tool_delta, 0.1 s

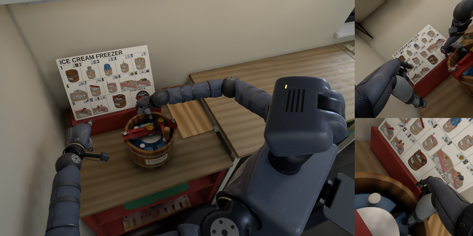R -113 912 739, -2 100 -1, -70 -1 71, 67, tips 15 -8 123, 15 104 124, 6 44 74, -10 40 66, -21 39 60. L -292 767 507, -5 87 49, 9 50 -86, 69, tips 15 10 123, 15 -104 124, 6 -44 74, -9 -40 66, -21 -39 60. Base. Camera 1063, 5 78 62, 100 -6 0

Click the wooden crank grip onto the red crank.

R499500502500500500498t500502501i500500500m500500500r500500499l500500500 L500500500500500500501t500500500i500501501m500500501r500500500l500500500 B500500500
